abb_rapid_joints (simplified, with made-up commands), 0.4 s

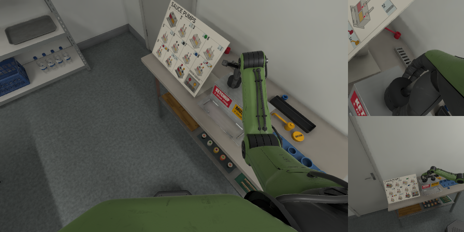R joints 30 15 80 -77 23, 637 -310 173, 0 1 -100, 90 -44 0, 57, tips 15 11 124, 24 83 126, 6 83 125, -10 42 58. Torso joints 799. Base. Camera 117 -3 757, 50 -2 -87, -4 -100 0
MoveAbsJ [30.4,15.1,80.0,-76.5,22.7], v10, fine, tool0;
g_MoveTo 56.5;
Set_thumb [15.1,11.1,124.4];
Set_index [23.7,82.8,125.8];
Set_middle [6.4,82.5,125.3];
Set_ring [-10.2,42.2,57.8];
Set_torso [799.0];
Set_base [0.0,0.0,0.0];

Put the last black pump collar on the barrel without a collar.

MoveAbsJ [30.5,15.1,80.0,-76.6,22.7], v10, fine, tool0;
g_MoveTo 65.0;
Set_thumb [15.0,6.4,124.5];
Set_index [23.9,88.1,125.8];
Set_middle [6.4,87.9,125.4];
Set_ring [-10.0,42.2,59.8];
